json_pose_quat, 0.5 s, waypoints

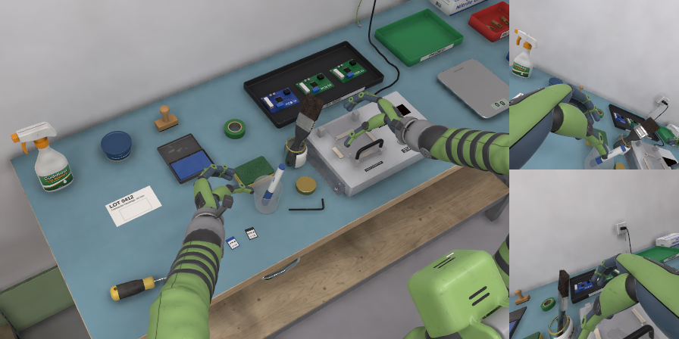R 612 -377 171, 57 50 -66, 78 -58 23, 92, tips 15 -13 142, 23 95 143, 6 94 144. L 572 -23 210, 23 -85 -48, -97 -24 -3, 45, tips 15 -11 147, 24 -71 144, 6 -71 144. Camera -82 368 1248, 51 -34 -79, -53 -85 3
{"right": {"position": [0.612, -0.377, 0.171], "rotation": [0.087, -0.792, -0.447, -0.406], "gripper": 0.092, "thumb": [0.015, -0.013, 0.142], "index": [0.023, 0.095, 0.143], "middle": [0.006, 0.094, 0.144]}, "left": {"position": [0.572, -0.023, 0.210], "rotation": [0.303, 0.675, -0.535, 0.408], "gripper": 0.045, "thumb": [0.015, -0.011, 0.147], "index": [0.024, -0.071, 0.144], "middle": [0.006, -0.071, 0.144]}}

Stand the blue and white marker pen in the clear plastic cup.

{"right": {"position": [0.612, -0.378, 0.170], "rotation": [0.087, -0.792, -0.448, -0.405]}, "left": {"position": [0.571, -0.022, 0.211], "rotation": [0.306, 0.674, -0.533, 0.409], "middle": [0.006, -0.070, 0.143]}}
